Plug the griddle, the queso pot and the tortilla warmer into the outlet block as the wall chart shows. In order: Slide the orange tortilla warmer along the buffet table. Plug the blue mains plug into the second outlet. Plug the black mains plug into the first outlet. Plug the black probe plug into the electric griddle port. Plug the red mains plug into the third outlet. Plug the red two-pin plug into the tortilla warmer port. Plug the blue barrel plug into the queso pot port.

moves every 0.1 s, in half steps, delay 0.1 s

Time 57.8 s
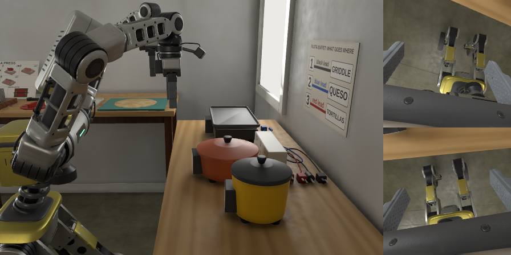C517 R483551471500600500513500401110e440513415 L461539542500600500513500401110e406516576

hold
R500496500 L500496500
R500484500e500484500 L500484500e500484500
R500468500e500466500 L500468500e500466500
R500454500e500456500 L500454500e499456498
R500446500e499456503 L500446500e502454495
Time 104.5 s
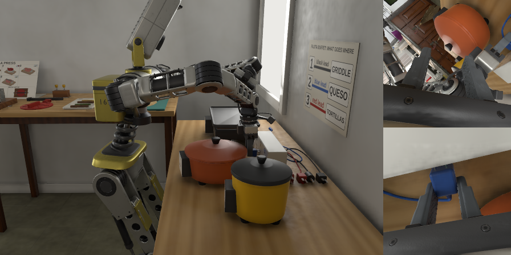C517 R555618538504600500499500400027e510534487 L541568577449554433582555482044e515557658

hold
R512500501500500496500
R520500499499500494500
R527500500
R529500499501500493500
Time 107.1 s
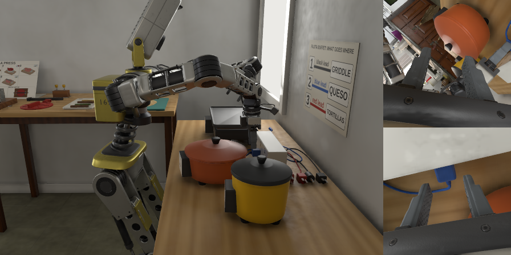C517 R557604538506600500499500400044e508526486 L541568577449554433582555482044e515557658

R497412499
R497444499
R500474500
hold
hold
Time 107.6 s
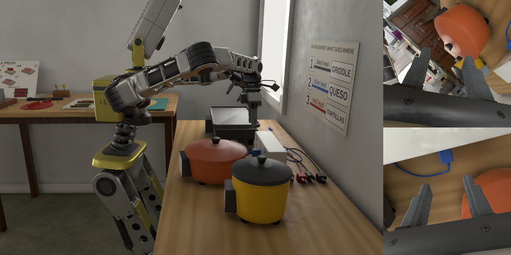C517 R556587538506600500499500400044e505520485 L541568577449554433582555482044e515557658

hold
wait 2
B500500503
B500500513
B500500528
R499500503 L499500503 B500500543
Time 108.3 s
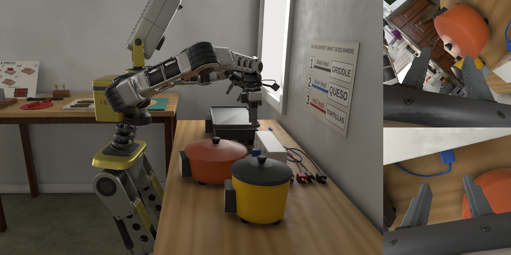C517 R557587541506600500502500400044e508520488 L541568580451554432582555484044e511557661

R500500504 B500500555
L499500503500498500500 B500500565
Le497494504 B500500570
B500500572
R500500500 B500500571
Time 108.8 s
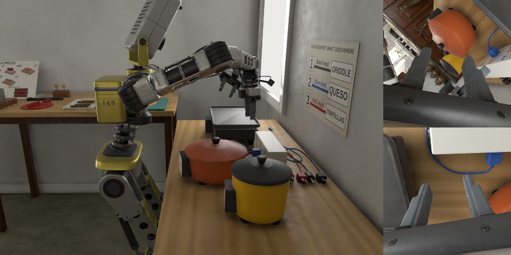C517 R558587569505600501524500403044e523520508 L533568603468554422584555504044e484556676

B500500567
B500500559
B500500549
B500500536
R501500497 B500500520
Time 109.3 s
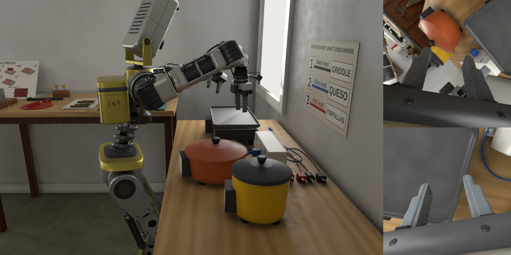C517 R552587596505600502545500411044e531520527 L521568624486554417581555522044e459556684

L501500497
R503500496 L503500496500502500500
R501500497
hold
hold
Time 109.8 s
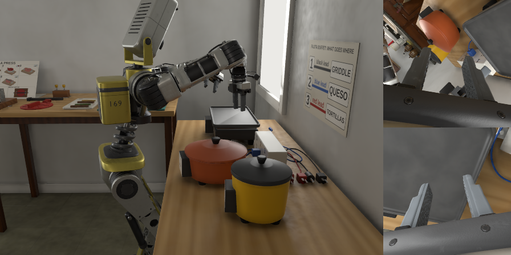C517 R552587598505600503547500412044e532520527 L520568625487554417581555523044e458556684

hold
R506502486501504502494
R514506469504508503500
R527510440506518504500
R538512415510526506500
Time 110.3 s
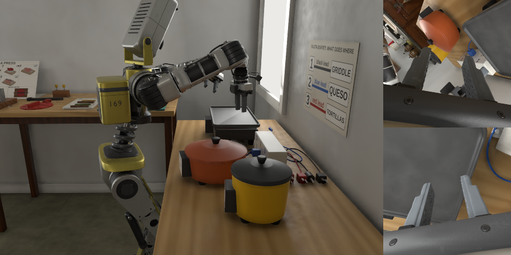C517 R555588591504600505541503409038e533521520 L520568625487554417581555523044e458556684

R544512399512532507500
R546512393513538509500e499510394
R546510393512542510500e490510398
R546506393512544512500e486516402
R547506390512546512500e481522407
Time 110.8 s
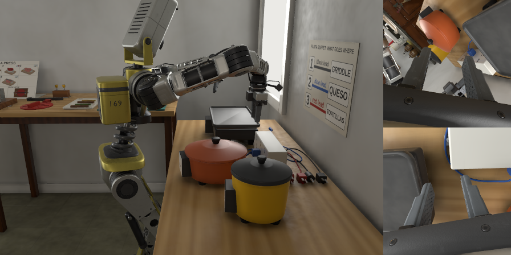C517 R567591563499599516505516401038e533524492 L520567625487554417581555523044e458556684

R547506390512548512500e476524414
R548506392512550510500e473524422
R549506394512552510500e473526431
R549508391512554512500e473524440
R549510391511556513500e475532448
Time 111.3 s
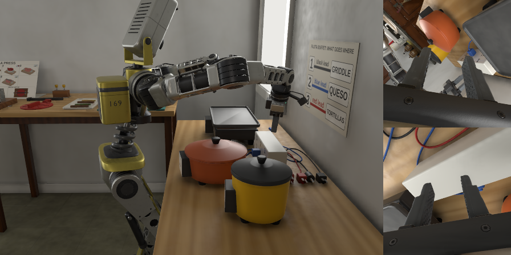C517 R580593534499596529458526413038e526531472 L520567625487554417581555523044e458556684

R550510393510556511500e478536455
R550514393510558511500e483532466
R551518395510560511500e487518477
R551524399507560510500e494516487
R551532404507560510500
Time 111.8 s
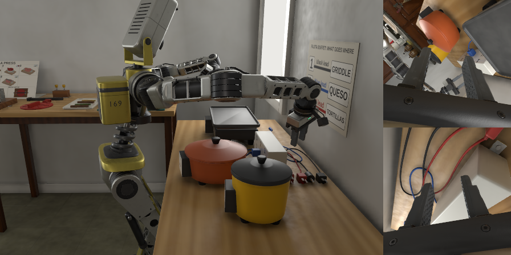C517 R594597505507593536417525451038e522538463 L520567625487554417581555523044e458556684

R550542407505558511500
R550552416504556509500
R546558431503550505500
R535550452502536504500
R523534473501520502500
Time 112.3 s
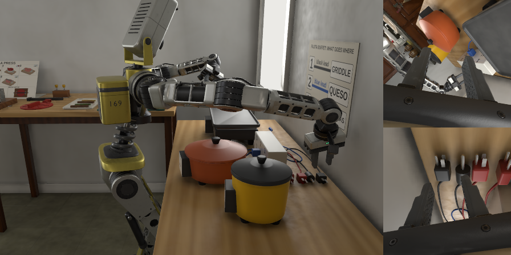C517 R606609486516592535402520494038e525544466 L520568625487554417581554523044e458556684

R511516490500510500500
hold
R500500500
hold
R501502502498500501497
R500506504492500502500
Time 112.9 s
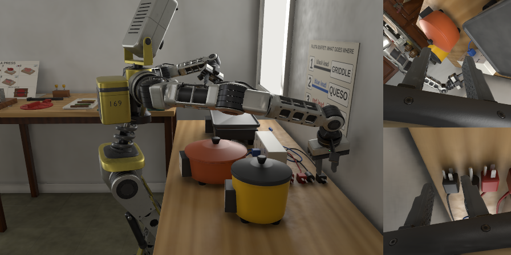C517 R608612484518592534402519500038e527547468 L520568625487554417581555523044e458556684

R501512511483502502500
R504520518470506499500e506490508
R506528522462508499500e513494518
R508532521464508500500e518502527
R508536516474506502500e517512530
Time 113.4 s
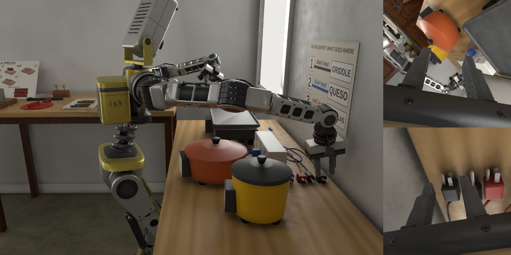C517 R609617488519598510402519500035e530546472 L520568625487554417581555523044e458556684

R506536508487504500500e514520520
R505532502
R504524498
R503516501
hold
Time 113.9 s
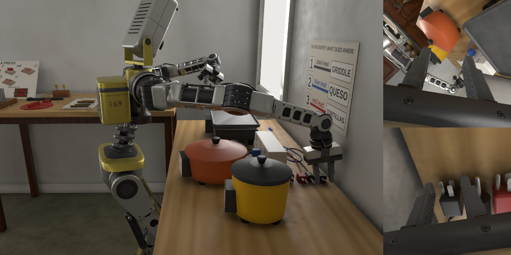C517 R610625489519598501402519501035e532550476 L520568625487554417581555523044e458556684

R502502499
hold
hold
R500502500500500500465
hold
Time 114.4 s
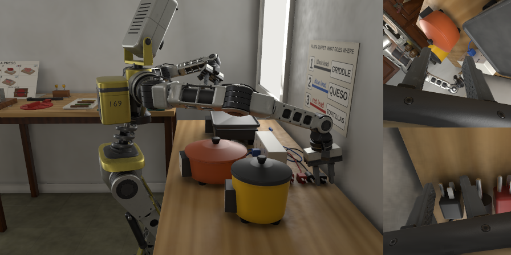C517 R610626489519598501402519501032e532550476 L520568625487554417581554523044e458556684

hold
hold
R500502500
R500494500 L504502494503502492500
R500482500 L507504488509506482500
R497460504 L512508479516512468500
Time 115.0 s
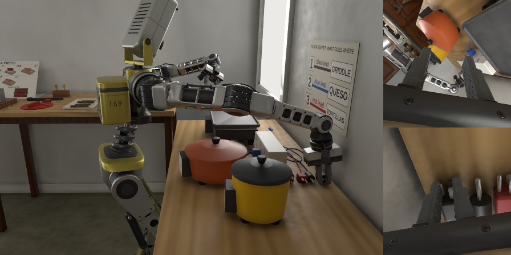C517 R610625489519598501402519501016e532549476 L520568624489555418583551523044e459556684

R492442511503500501500 L517510472521518456500
R479424530510502502500 L518510469525522450500
R466412550515504504500 L519510471528524448500
R453412567519506506500 L517510476528528448500
R442422582520506508500 L517508481528530448500
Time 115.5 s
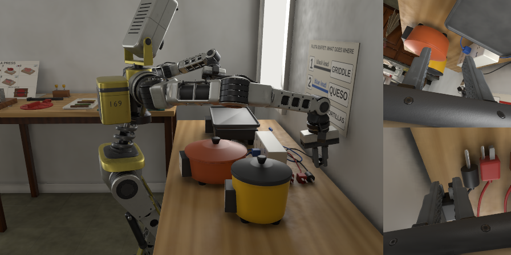C517 R605606497518598508402517504016e527540469 L525571617502574433599508512044e462554682

R434436592519506511500 L515508481527532451500
R428448599517506512500e486474489 L514506482528532453500e510486497
R426458603514506511500e493474499 L514504484529534455500e509484496
R424464604511504513500 L514504484530536456500
R423468602506504513500 L514506484530536456500
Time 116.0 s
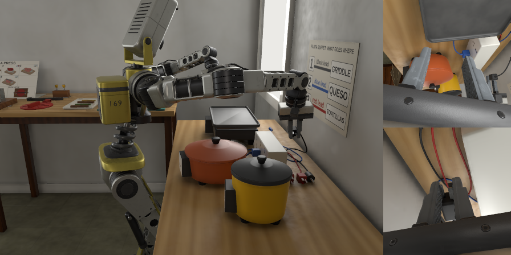C517 R586591522510597522401507512016e524534467 L529572612520585452591466477044e465551680

R423470602503504512500 L514504484530538456500
R423470602501504511500 L513504485531538458500
R425468601500502509500e515462544 L513502485532538460500
R428468595498502505500 L513502485533540462500
R433468586495504504500 L513502485533540462500
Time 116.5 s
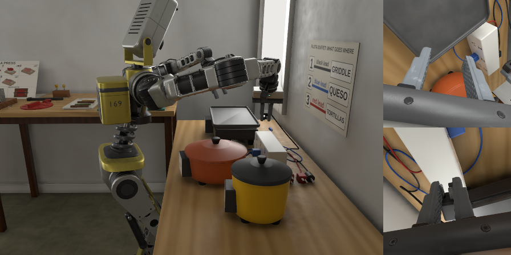C517 R565583549501597523401498515016e527526477 L533573608539586466558449436044e468550679

R449474565 L513500485533540462500
R469482542499500503500 L513500485533540464500
R487490520 L512500483535540463500e505490496
L514500482535540463500
L513500485536538465500
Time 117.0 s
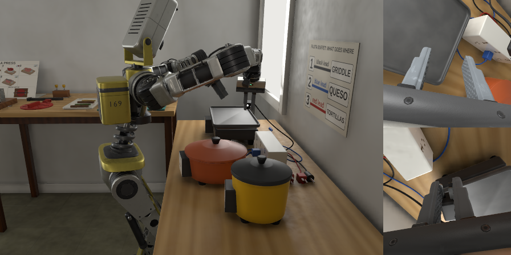C517 R556578562500598520401496516016e529522484 L536574604557578475511462408044e469549678

L512500483536538465500
L512498483536540465500
L509498482536540465500
L509498482536538465500
L511500481536538465500
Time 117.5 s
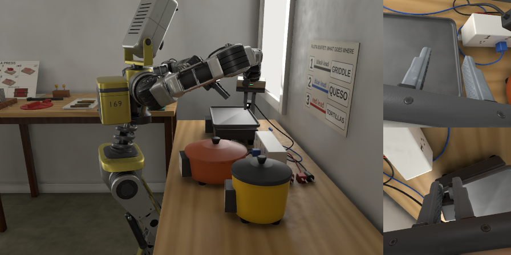C517 R556578562500598521401496516016e529522484 L539573599572565475468499405044e470549677

L511498481539538466500
L511498481538536464500e498494501
L510498480538536464500e498494501
L509498478540536463500
L509498478540536463500
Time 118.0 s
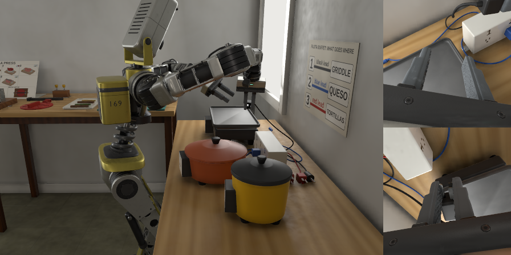C517 R556578562500598521401496516016e529522484 L542573594582549469446545429044e470549678

L509498478537534462500
L507500479537534462500
L508500476539534461500
L510498475538532459500
L509498473538532459500
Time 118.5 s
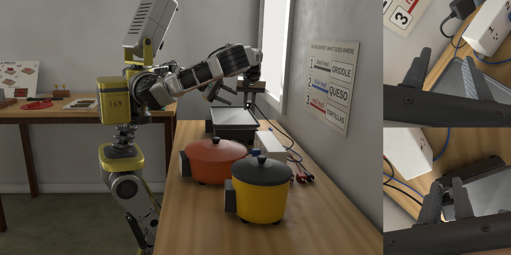C517 R556578562500598521401496516016e529522484 L545572587584532456453583470044e470551677

L508500471537530457500e509500496
L507500470537530457500e511502495
Re500500500 L509502469535528458500e512510492
L510502471532526460500
L508500476524520471500
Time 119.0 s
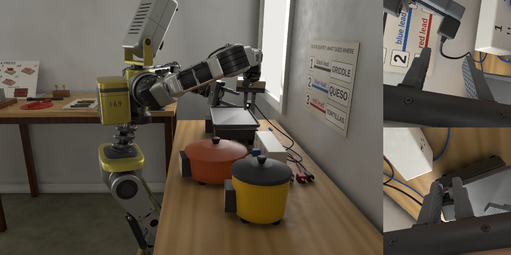C517 R556578562500598521401496516016e529521484 L547573580580517442487599511044e473553675

L504500485515512481500
L501500493506506490500
hold
hold
hold
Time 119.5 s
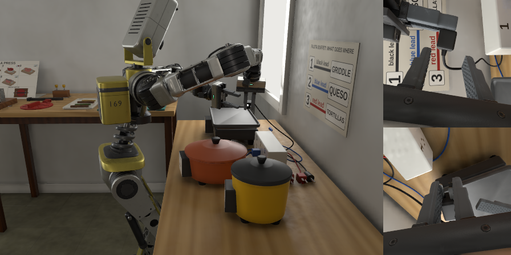C517 R556578562500598521401496516016e529521484 L548573577576513437500598521044e474554675

hold
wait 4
L506500495502500499500
L514500487
L526502476503498501500
L536504469504498500500
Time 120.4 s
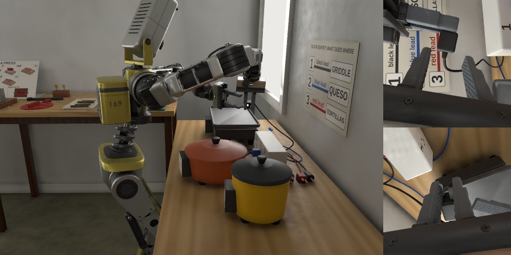C517 R556578562500598521401496516016e529521484 L551573574577514437500598522044e477553672

L537506466
L533506471
L524504481
L515502490
hold
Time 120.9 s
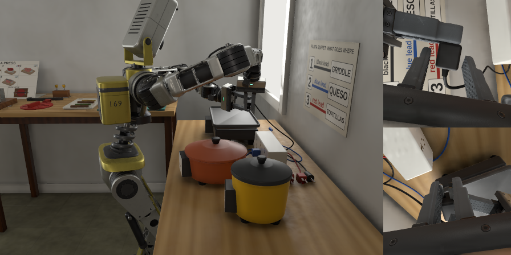C517 R556578562500598521401496516016e529521484 L559574568577515438500597524044e484554665

L501500497
hold
hold
L500500500500500500460
L498500501500500500460
